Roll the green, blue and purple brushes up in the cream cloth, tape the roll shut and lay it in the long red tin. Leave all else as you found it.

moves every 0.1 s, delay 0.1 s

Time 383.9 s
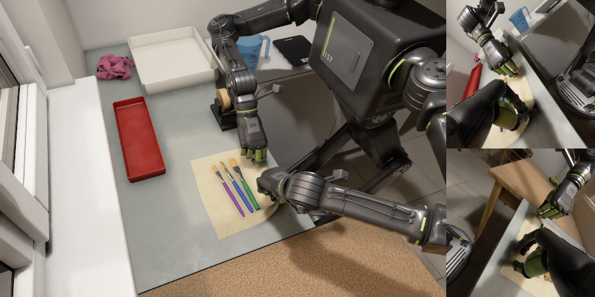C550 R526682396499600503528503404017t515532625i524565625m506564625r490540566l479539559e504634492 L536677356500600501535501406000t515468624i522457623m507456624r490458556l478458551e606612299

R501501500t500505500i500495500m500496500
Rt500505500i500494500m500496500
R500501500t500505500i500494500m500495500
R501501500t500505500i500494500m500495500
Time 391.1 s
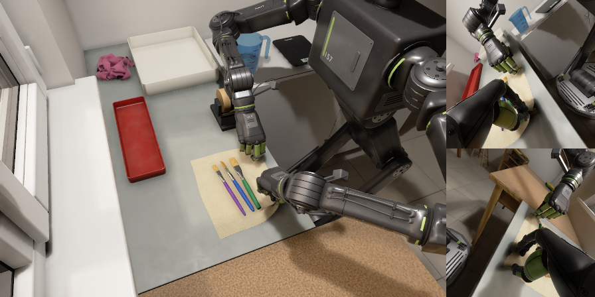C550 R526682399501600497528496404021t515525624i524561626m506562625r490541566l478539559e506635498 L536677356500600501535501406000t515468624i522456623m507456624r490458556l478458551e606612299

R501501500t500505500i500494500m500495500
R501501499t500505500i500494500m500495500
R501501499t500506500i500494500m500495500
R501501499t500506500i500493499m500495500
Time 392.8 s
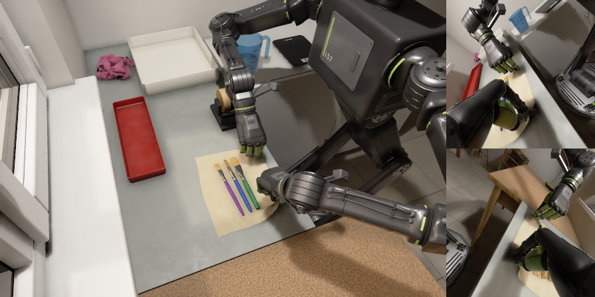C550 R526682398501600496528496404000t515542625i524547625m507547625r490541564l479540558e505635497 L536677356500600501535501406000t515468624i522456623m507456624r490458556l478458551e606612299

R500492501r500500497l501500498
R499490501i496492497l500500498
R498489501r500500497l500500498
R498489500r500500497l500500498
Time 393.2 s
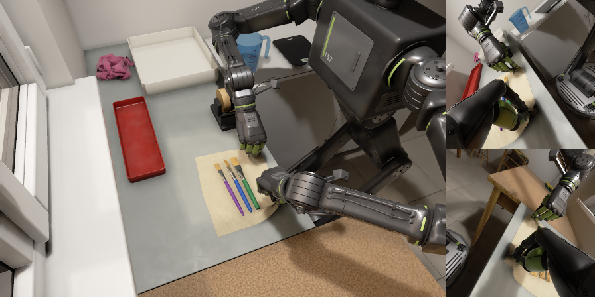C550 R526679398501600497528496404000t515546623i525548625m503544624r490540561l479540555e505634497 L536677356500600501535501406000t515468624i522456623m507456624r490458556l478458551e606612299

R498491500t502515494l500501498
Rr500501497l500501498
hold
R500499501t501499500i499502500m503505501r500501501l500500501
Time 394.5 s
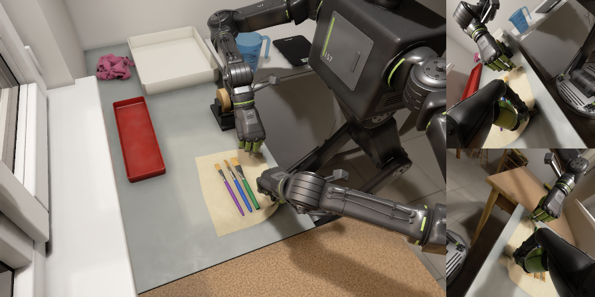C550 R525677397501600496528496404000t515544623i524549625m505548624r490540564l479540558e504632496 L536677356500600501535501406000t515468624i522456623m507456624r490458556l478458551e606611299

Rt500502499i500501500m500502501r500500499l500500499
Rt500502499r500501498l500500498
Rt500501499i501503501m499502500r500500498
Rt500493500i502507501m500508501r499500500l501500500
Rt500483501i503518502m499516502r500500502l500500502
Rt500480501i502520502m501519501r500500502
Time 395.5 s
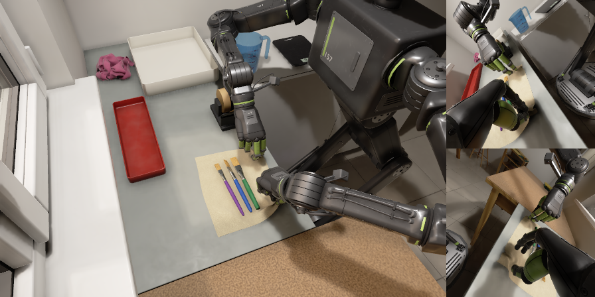C550 R525677397501600496528496404032t514523624i526570626m505571626r490540565l478540559e504632496 L536677356500600501535501406000t515468624i522456623m507456624r490458556l478458551e606611299

Rt500501500i499500500
hold
hold
Rt501501501i499499500
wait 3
R505505500
R510510500
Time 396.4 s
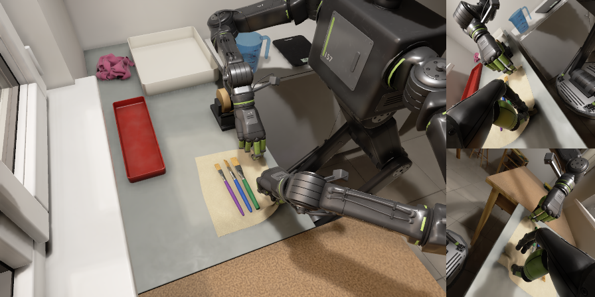C550 R525677397501600496528496404030t515524625i524569626m506570625r490540566l479540559e504632496 L536677356500600501535501406000t515468624i522456623m507456624r490458556l478458551e606611299

R509510500499500500500
R505508500
R502507501
R502506501
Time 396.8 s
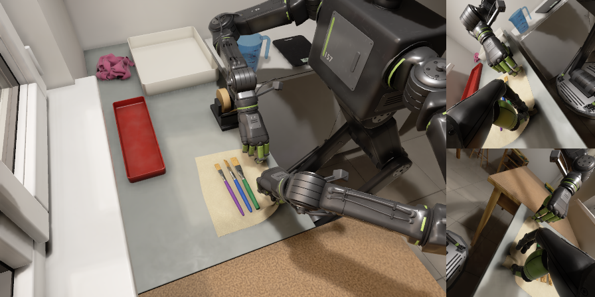C550 R528681397502600496528496404030t515524625i524569626m506570625r490540566l479540559e505635496 L536677356500600501535501406000t515468624i522456623m507456624r490458556l478458551e606611299

hold
hold
hold
Rt500506500i500494500m500495500
hold
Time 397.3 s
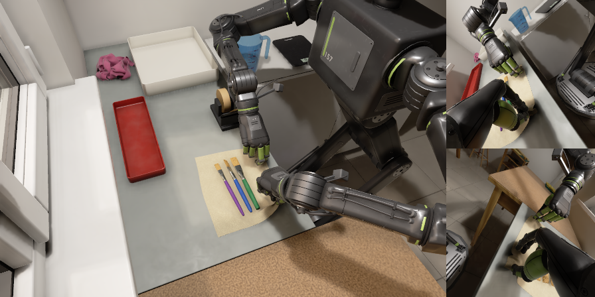C550 R528682397501600496528496404031t515524625i524569626m506570625r490540566l479540559e506636496 L536677356500600501535501406000t515468624i522456623m507456624r490458556l478458551e606612299

R500501501t500507500i500494500m500495500
Rt500507500i500494500m500495500
Ri500494500m500495500
Rt500507499i500494499m500495500
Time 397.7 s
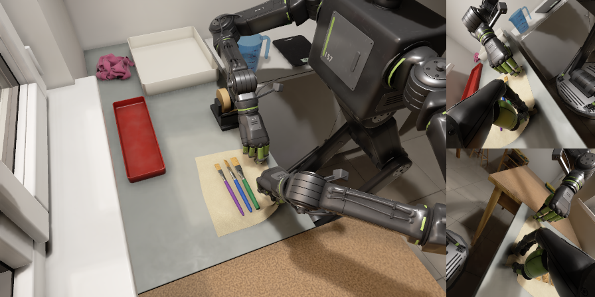C550 R528682397501600496528496404019t515529625i524562626m506564625r490540566l479540559e506636496 L536677356500600501535501406000t515468624i522456623m507456624r490458556l478458551e606612299

Rt500507499i500494499m500495500
Rt500507499i500494500m500495500
Rm500495500
Rt500505500i500495500m500495500
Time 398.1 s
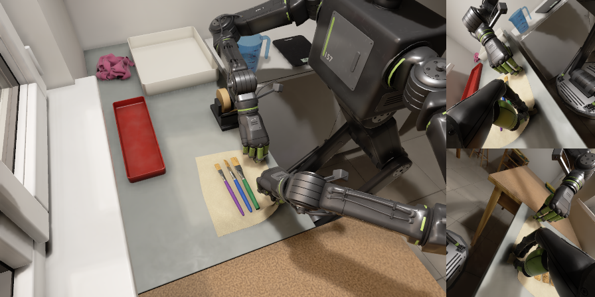C550 R528682397501600496528496404005t515536624i524555625m506557625r490540566l479540559e506636496 L536677356500600501535501406000t515468624i522456623m507456624r490458556l478458551e606612299

Ri500494499m500495500
Rt501505500i500494499m500495500
Rt501507499m500494499
Rt501504499i499496499
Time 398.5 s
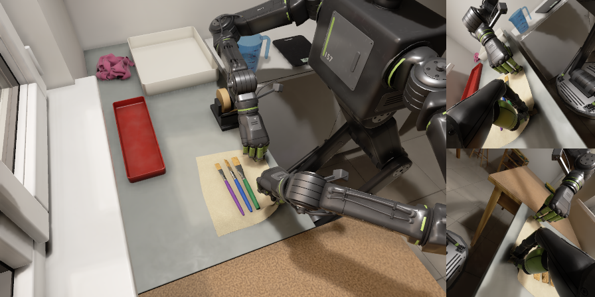C550 R528682397501600496528495404000t514538625i525551626m506553626r490540566l479540559e506636496 L536677356500600501535501406000t515468624i522456623m507456624r490458556l478458551e606612299

Rt501511497i498494498m500494497r500500499
Rt502518494i497491497m499491495r500500497l500500498
Rt502523492i496489496m499489494l501500497
Rr500500497
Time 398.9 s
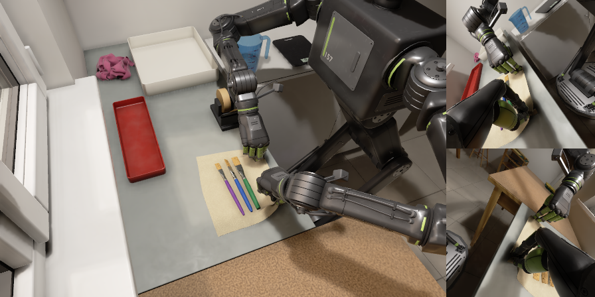C550 R528682396501600495528495404000t514538626i525550626m506552627r490541565l479540559e506636496 L536677356500600501535501406000t515468624i522456623m507456624r490458556l478458551e606612299

Rr500500497l501501498
Rl500500498
Rr500500497l500500498
Rl500500498
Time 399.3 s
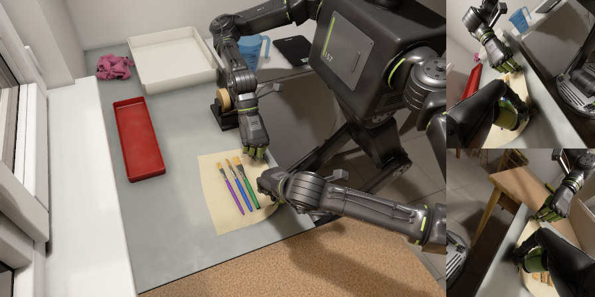C550 R528682397502600496528495404000t514538626i525549625m506552626r490540561l479540555e506636496 L536677356500600501535501406000t515468624i522456623m507456624r490458556l478458551e606612299

Rr500501497l500501498
Rl500501498
Rr499501498l500501498
Rr499501498l500501498
hold
Rr500501499
Rr500501499
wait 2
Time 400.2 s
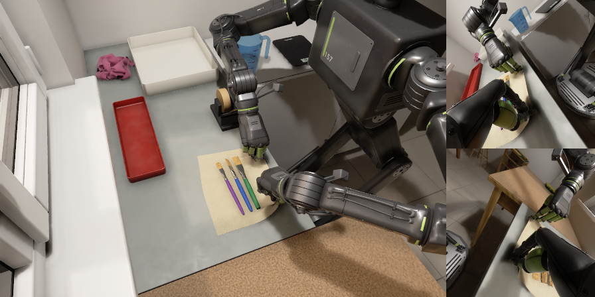C550 R528682397502600496528495404000t514538626i525549625m506552626r490543556l478542551e506636496 L536677356500600501535501406000t515468624i522456623m507456624r490458556l478458551e606612299

R501500501r500501500
R501499501
R500496501
R499492501
R499490501
R499489501
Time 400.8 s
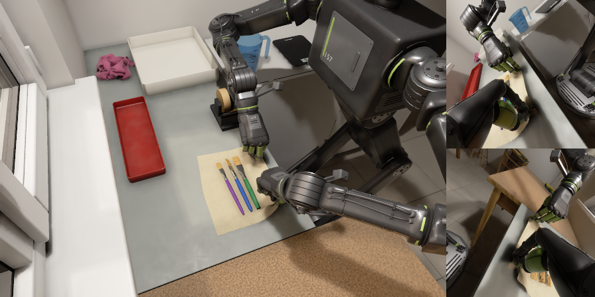C550 R528680396501600496528495404000t513539625i524548625m506552626r490543556l478542551e505635495 L536677356500600501535501406000t515468624i522456623m507456624r490458556l478458551e606612299

R498489500
R498491500
R499495500
R500498501
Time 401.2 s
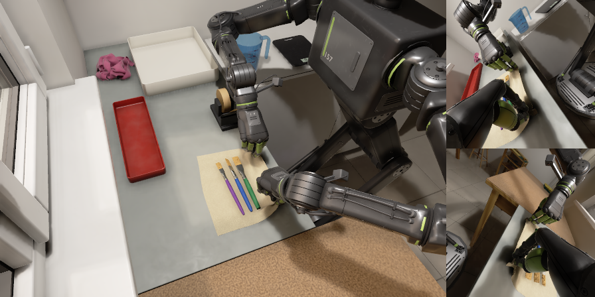C550 R527677396501600496528495404000t513539625i524548625m506552626r490543556l478542551e504633495 L536677356500600501535501406000t515468624i522456623m507456624r490458556l478458551e606611299

hold
hold
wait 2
R495497500502500497500 L497496500501500497500
R489494499504500494500 L492493500502500493500
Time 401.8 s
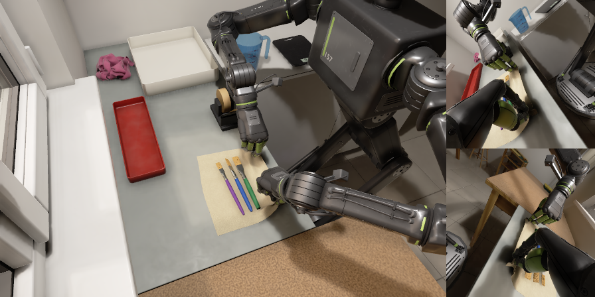C550 R527676396502600496528496404000t513539625i524548625m506552626r490543556l478542551e504633495 L536677356501600501535501406000t515468624i522456623m507456624r490458556l478458551e606611299

R485492497504500493500 L489491499502500492500
R484491497504500492500 L489491499502501491500
R485492498505500492500 L490491499502501491500
R486493498505500492500 L490492499502500491500
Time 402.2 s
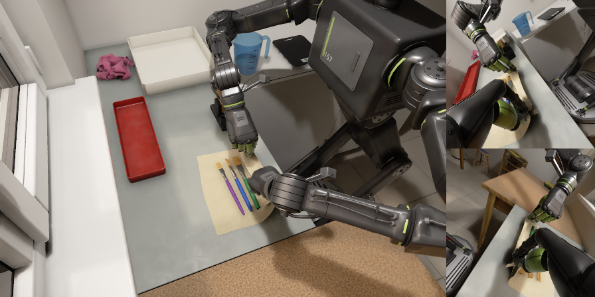C550 R520673395513599503528499404000t513539625i524548625m506552626r490543556l478542551e503631492 L531674355513599505534500406000t515468624i522456623m507456624r490458556l478458551e598612300

R487494498504500492500 L490495499502499491500
R488496499503500492500 L490497498503500492500
R489498499503500491500 L489497498503500492500
R489499499503500491500 L489498498502500492500e478501507
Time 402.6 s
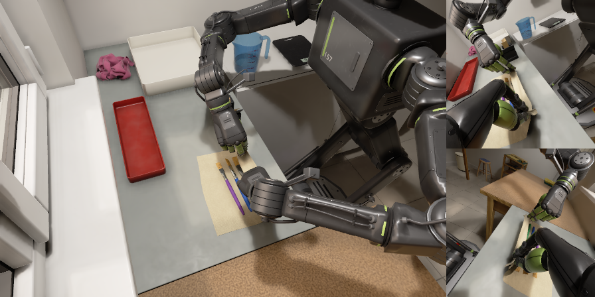C550 R515672394525596508528501404000t513539625i524548625m506552626r490543556l478542551e502630487 L527672354526596509534499406000t515468624i522456623m507456624r490458556l478458551e590613301

R490499499503500492500 L489498498502500492500e479499507
R490498499502500492500 L490498498503500492500
R489498498502500492500 L490499498503500492500
R490500498503500492500e499497486 L490500498502500492500
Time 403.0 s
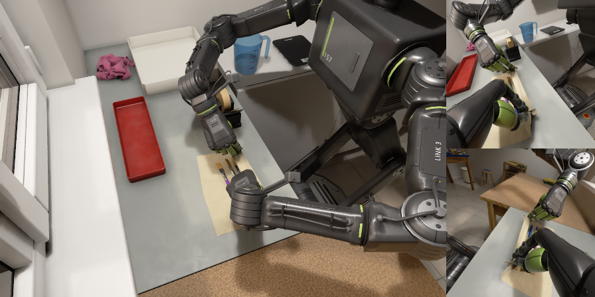C550 R510671393538592512528501404000t513539625i524548625m506552626r490543556l478542551e502630483 L523672353538592513534499406000t515468624i522456623m507456624r490458556l478458551e582613304

R491502498503500493500 L491501498502500492500
R491502499502500494500 L492503498502500493500
R491503498502500494500 L492503498502500494500
R492504498502500494500 L492503499502500494500
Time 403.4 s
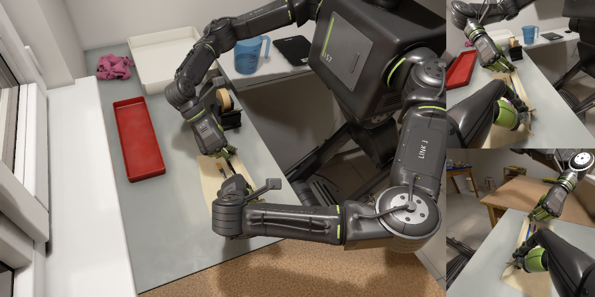C550 R506672392547587516528502404000t513539625i524548625m506552626r490543556l478542551e502630477 L519673352548586516534498406000t515468624i522456623m507456624r490458556l478458551e574615308

R492504498502500494500 L491504499501500494500
R492503499502500494500 L492504498501500494500
R492503499502500494500 L493503498502500494500
R494503499501500495500 L494502499502501495500
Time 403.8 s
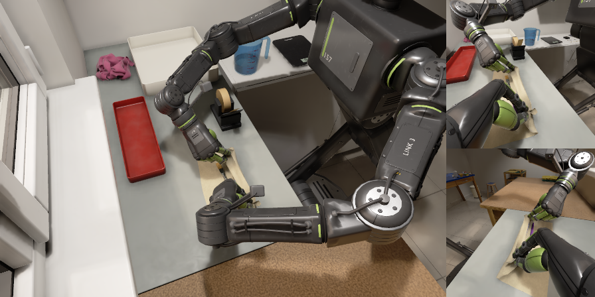C550 R503674391555581518529502404000t513539625i524548625m506552626r490543556l478542551e503631471 L515675351556581518534498406000t515468624i522456623m507456624r490458556l478458551e567618313

R497501500501500497500 L496501500
hold
hold
hold
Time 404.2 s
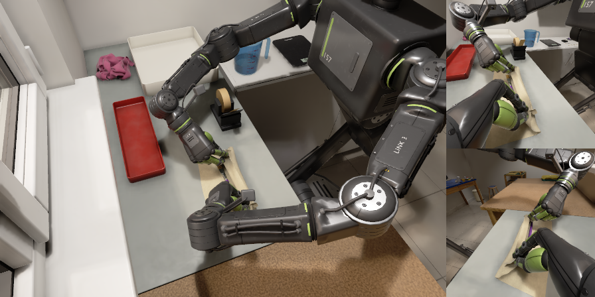C550 R501675390559579519529502404000t513539625i524548625m506552626r490543556l478542551e503631467 L514675350559579519533498406000t515468624i522456623m507456624r490458556l478458551e563619317

hold
R498500500502500495500 L499500501502499494500m498505497
R496501500503500490500t503513495i499499499m500497497r500499502l500499501 L497501500503499489500t501489496i501498500m499498499r500500502l500501501
R496501499503500490500t502497498i501512502m500509499r500499504l501498505 L495501500503500490500t500500499i502486503m500484501r500501503l501503503
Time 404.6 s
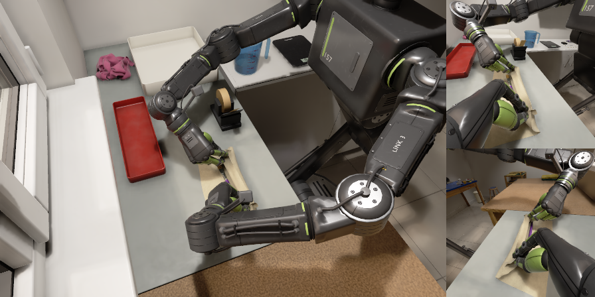C550 R501675390562575521529503404000t513539625i524548625m506552626r490543556l478542551e504631465 L514675350563575521534498406000t515467624i522456623m505456623r490458556l478458551e562620318

R496500500502500494500t502486499i501518501m500517499r500497507 L495499500502501494500t500509500i503476502m501480501r500502508l501502507
R497498500501500497500t502483500i500522500m500519500r500498508l501498506 L497498500t500513502i502477503m501478502r500501505
R497497500i500516499m500512500r500499505l500499504 L497497500i500483499l500500504
R493495498t500494500i499509499m500504500r500500502l500500503 L493494499r500500502l500500502
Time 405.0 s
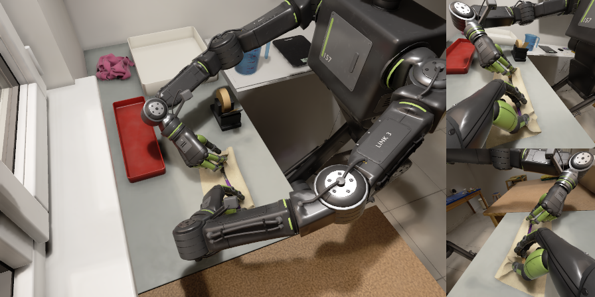C550 R499675389569569522529503404026t515526624i524565626m506569625r490540564l479539557e506630456 L511675350569569522533498406025t515475624i525435626m506434625r490459563l479461558e555622325

R489493498499500502500r500500501 L489493497499500502500t500501500
R491494500497500507500r500500501 L490494497498500506500r500500502
R495496503496500512500e489496523 L493496497496500511500r500500502
R498498506495500515500i500499500 L497497498495500515500
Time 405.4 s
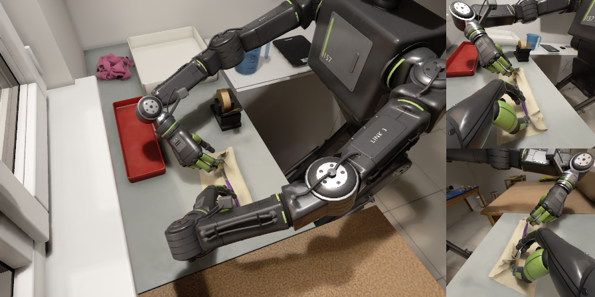C550 R494673388564574521529502404033t515523624i524571625m506571625r490540566l479539559e506627452 L507674348564574521533498406032t515477625i524430626m507430625r490459565l478461559e551621329

R499498506495500517500 L499498499494500517500e520488475
R500500505494500517500 L499499498494500517500
R499499505494500517500 L498499497495500517500
R499500505494500517500 L498500497495500518500
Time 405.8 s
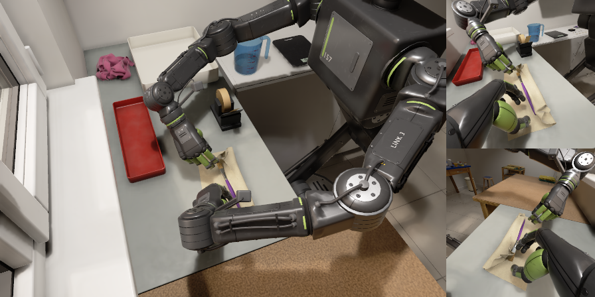C550 R493674390543589515529502404032t515523624i524570625m506570625r490540566l479539559e501626467 L505674346544589514533498406032t515477624i524430626m507430625r490459566l478461559e560616319

R498500505494500517500 L498500498494499518500
R499500505494500517500 L498500498494499517500
R499500505494501516500e498495523 L498500498495500517500e519495487
R500500505495500515500 L499500498495500515500
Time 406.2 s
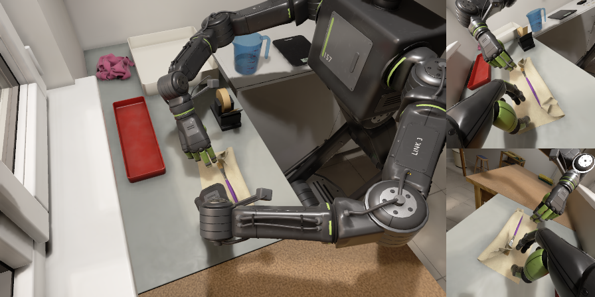C550 R491675391519598507528501404032t515523624i524570625m506570625r490540566l479539559e500626479 L502675344520598506534499406032t515477624i524430626m507430625r490459566l478461559e570614311

R499500505495500513500 L499500498496500513500
R500501504496500510500 L499500499497500510500
R500500503498500507500 L500500500498500507500
L500499501499500504500
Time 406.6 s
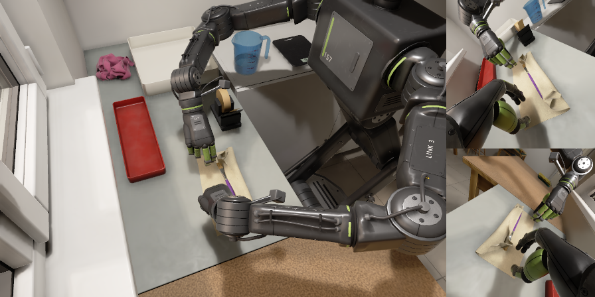C550 R490675392502600500528500404032t515523624i524570625m506570625r490540566l479539559e500624486 L501676343502600501534500406032t515477624i524430626m507430625r490459566l478461559e577613307

hold
hold
L501499501
R502499500 L502498502
R510495496 L508495510
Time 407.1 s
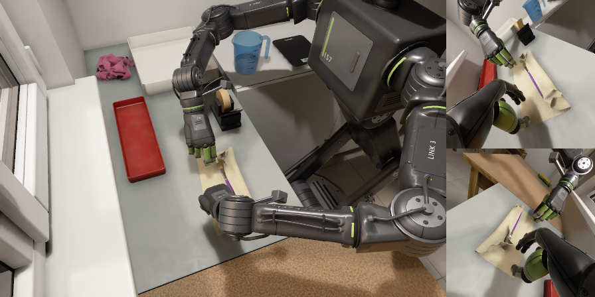C550 R490675392500600500528500404032t515523624i524570625m506570625r490540566l479539559e500624487 L501676343500600500534500406032t515477624i524430626m507430625r490459566l478461559e578613306

R520490492 L515491519
R532487493 L526488527
R540490497499501501500 L534487530e520489491
R540496504 L540492526e523490491
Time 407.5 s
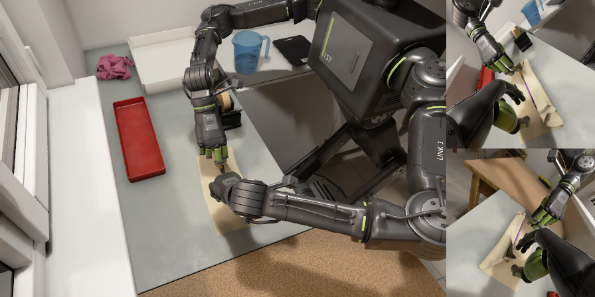C550 R500672389500600500528500404032t515523624i524570625m506570625r490540566l479539559e499623486 L509672351500600500534500406032t515477624i524430626m507430625r490459566l478461559e583612304

R534503508500500500500 L539500519e525496492
R522510507 L527510512e516504496
R512514504 L513516506
R502514502 L503516501500500499500
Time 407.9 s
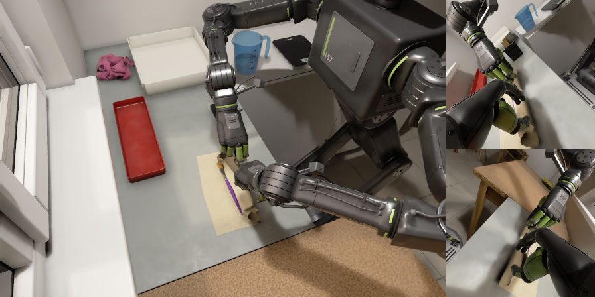C550 R512674391500600500528500404032t515523624i524570625m506570625r490540566l479539559e500624489 L522674358500600500534500406032t515477624i524430626m507430625r490459566l478461559e592610301

R497510500 L497512499
R494504499 L494506499
R493500498 L493500499
R492496498 L492496499
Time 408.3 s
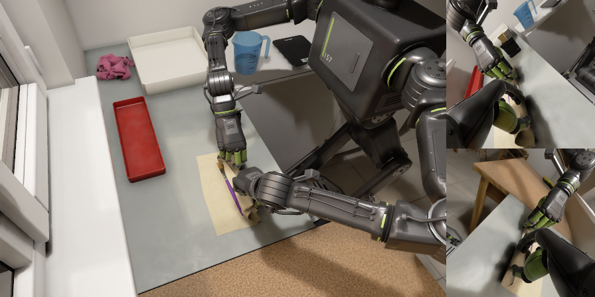C550 R510678390500600500528500404032t515523624i524570625m506570625r490540566l479539559e501626489 L521679357500600500534500406032t515477624i524430626m507430625r490459566l478461559e591612301

R491495498 L491494498
R490495498 L489493497
R489496497e498494495 L488494497
R488497497 L487497497
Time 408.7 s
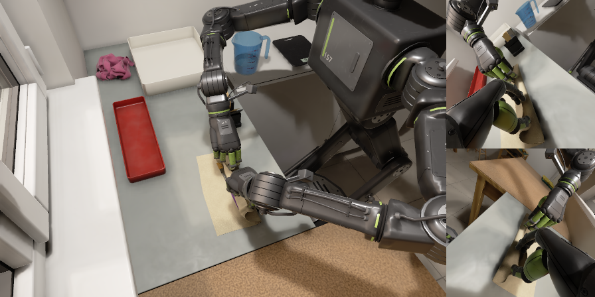C550 R506677389500600500528500404032t515523624i524570625m506570625r490540566l479539559e500626487 L516677356500600500534500406032t515477624i524430626m507430625r490459566l478461559e588612302

R488498497 L487499497
R488500497 L487502497
R488501497 L487502496
R488500499 L488497497
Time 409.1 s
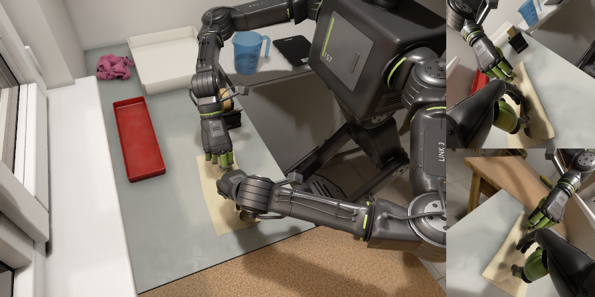C550 R501677387500600500528500404032t515523624i524570625m506570625r490540566l479539559e500624485 L510677354501600500534500406032t515477624i524430626m507430625r490459566l478461559e584613304

R488497501 L489492495
R486494506 L487493486
R483493511 L485496477
R484496514 L487499478e491499504
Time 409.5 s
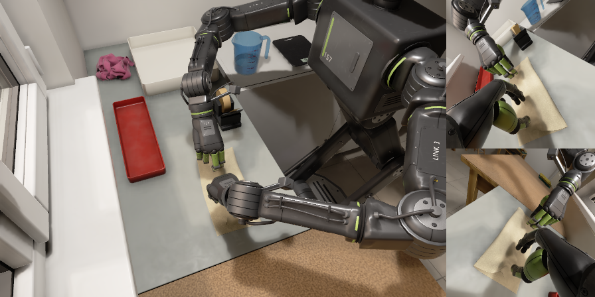C550 R494675388500600500528500404032t515523624i524570625m506570625r490540566l479539559e500624484 L504676349500600500534500406032t515477624i524430626m507430625r490459566l478461559e581613305

R487500513 L491501484
R493501508 L495500492
hold
L501498501
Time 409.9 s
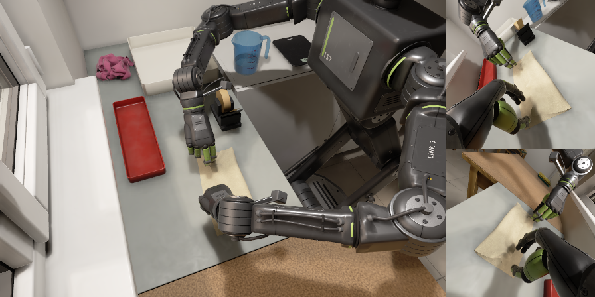C550 R489675392500600500528500404032t515523624i524570625m506570625r490540566l479539559e500624487 L500676343500600500534500406032t515477624i524430626m507430625r490459566l478461559e578613306

hold
hold
hold
R497506501 L498506500
R495512501501500500500 L495513499501500501500
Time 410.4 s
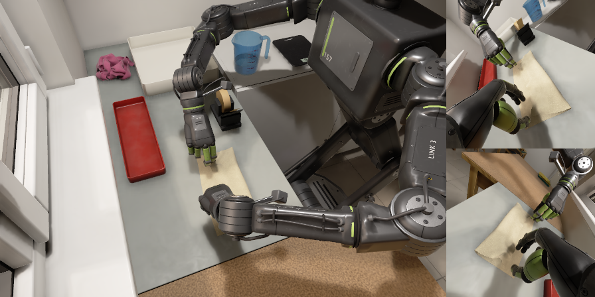C550 R490675392500600500528500404032t515523624i524570625m506570625r490540566l479539559e500624487 L501676343500600500534500406032t515477624i524430626m507430625r490459566l478461559e578613306

R495513501 L496513500
R497510501 L498510500
R500507501 L500507500
R501505502 L501505501
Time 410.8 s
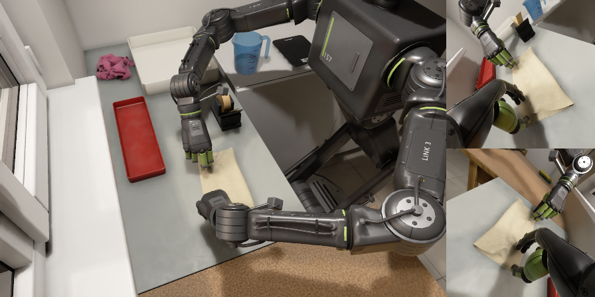C550 R487681392500600501528501404032t515523624i524570625m506570625r490540566l479539559e500626486 L499681342500600501534501406032t515477624i524430626m507430625r490459566l478461559e576616308

hold
hold
hold
R500501500
R501502500
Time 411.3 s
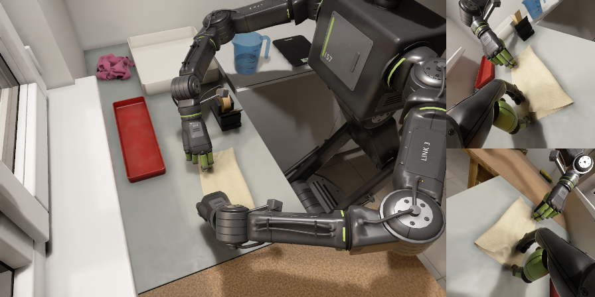C550 R487682392500600501528501404032t515523624i524570625m506570625r490540566l479539559e501627486 L499683342499600501534501406032t515477624i524430626m507430625r490459566l478461559e576617308

R501502501i500501500
Rt500501500
Ri500502500
hold
Rt500505500i500497500m500496500 Lt500494500i500506500m500505500
L500501502
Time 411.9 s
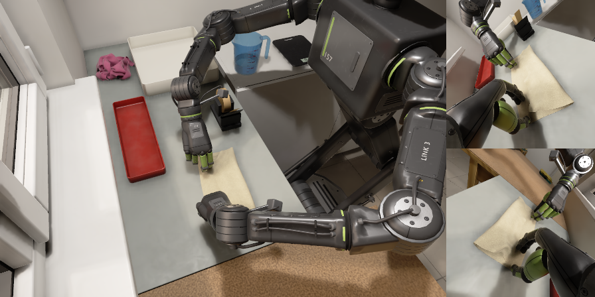C550 R487683392500600501528501404032t515523624i523570625m506570625r490540566l479539559e501627485 L499683342499600501534501406032t515477624i524430626m507430625r490459566l478461559e576617308

R501501501t500505500i500496500 Li500506500m500505500
R501501500t500505500i500496500m500496500 L500501503t500494500i500506500m500506500
Rt500505500i500496500m500496500 Li500506500m500505500
R501501500t500505500i500496500m500496500 L500501503t500494500i500506500m500506500
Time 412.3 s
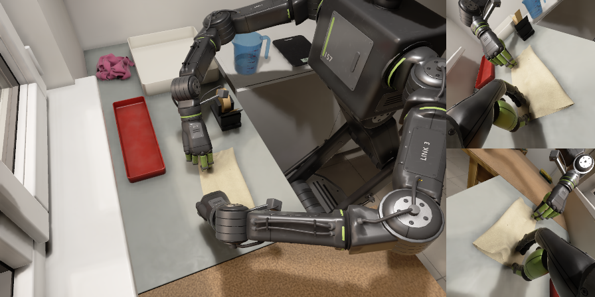C550 R487682392500600501528501404023t515527625i524565625m506565625r490540566l479539559e501627485 L498683342499600501534501406020t515472625i524438626m507437626r490459566l478461559e576617308

R501502499t500506499i500496500m500496500 L500502503t500494500i500507500m500506500
R502502499t500506499i500496500m500496500 L500502503t500493500i500506500m500506500
R502502499i500496500m500496500 L501502503t500493499i500507499m500506499
Rt500504500i500496500m500496500 L501502503t500492499i500507499m500506500
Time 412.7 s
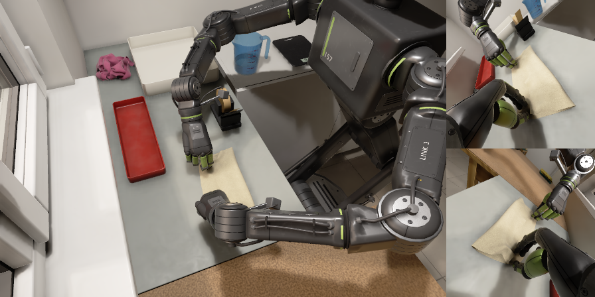C550 R488683391500600501528501404012t515533624i524560625m506560625r490540566l479539559e501627484 L498682343499600501534501406008t515467625i524445626m507444626r490459566l478461559e575617308

R501501500t500503500i500496500m500496500 L501502504t500492499i500506499m500506500
Rt500503500i500496500m500496500 Lt500498500i500505499m500506500
R501501500t500504500i500495500m500495500 L500502503t501496499i499502499m499502499
Rt500504500i500495500m500495500 Lt501488496i498505498m499505497r500500499
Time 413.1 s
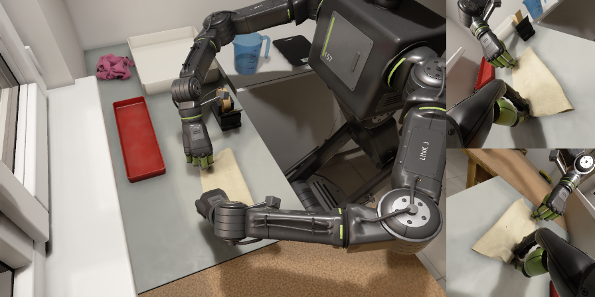C550 R488682390500600501528501404005t515536624i524556626m506555625r490540566l479539559e501627484 L498682344499600501534501406001t515465626i525451625m507449626r490459566l478461559e575617308

Rt500504500i500495500m500495500 L501502501t502481494i497507497m499508496r500500497l501500497
Rt500505500i500494499m500495500 Lt502478492i497509496m499510495
Rt500506500i500493499m500495500 Lr500500497
R501502502t500507499i499498499 Lr500500497l501499498
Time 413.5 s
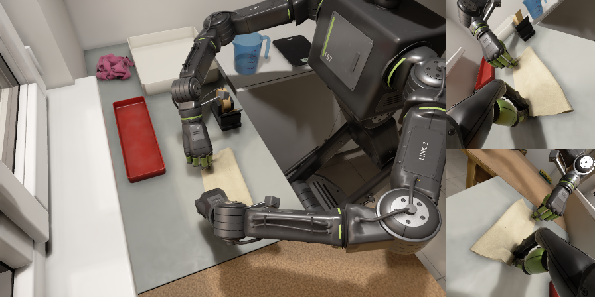C550 R488682390500600501528501404000t515538625i525552626m507550626r490540566l479539559e501627483 L498683344499600501534501406000t515463625i524451625m507449626r490459563l479461557e575617308

Rt500508497i498495498m499497498 Ll501499498
R501502502t501516495i497492497m499493496r500500498l500500498 L501500501r500500497l500500498
R501500502t502522492i497490496m499490495r500500497l501500497 L501499501l500500498
R501497502i498492497 L502496501r500499497l500500498
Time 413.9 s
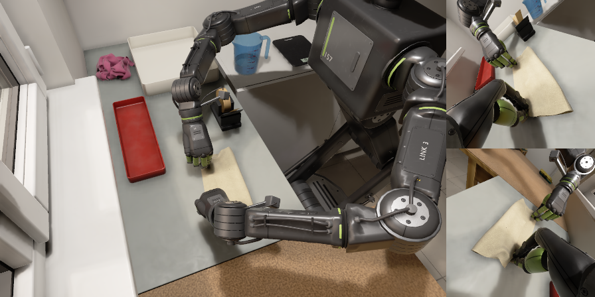C550 R488682390500600501528501404000t514541625i523547624m506547625r490540565l478539558e501627483 L498683344499600501534501406000t515463625i524451625m506450626r490459560l479460554e575617308

R501493502r500500497l501501497 L502493501l500499498
R502489502t502520492r500500497 L503489502r500499498l500499498
R504488502l500500498 L503488502r500499498
R504490502r500500497l500500498 L504489502l500499499
